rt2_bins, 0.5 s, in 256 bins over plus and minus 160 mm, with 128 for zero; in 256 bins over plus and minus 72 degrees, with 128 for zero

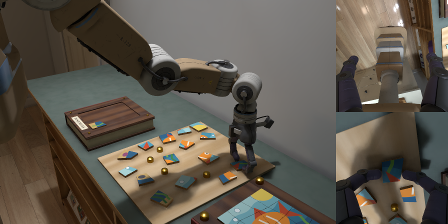R 115 -708 13, 0 0 -100, -100 2 0, 35, tips 0 -26 130, 0 26 131. L 282 -31 330, 0 0 -100, 0 -100 0, 126, tips 0 75 146, 0 -74 147. Base. Camera -551 -323 551, 87 -23 -44, -27 -96 -3

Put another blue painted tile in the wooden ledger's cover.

0 128 128 128 128 128 128 227 128 130 128 128 122 127 128 128 128 128 128 128 0 128 128 128 128 128 128 128 128 128
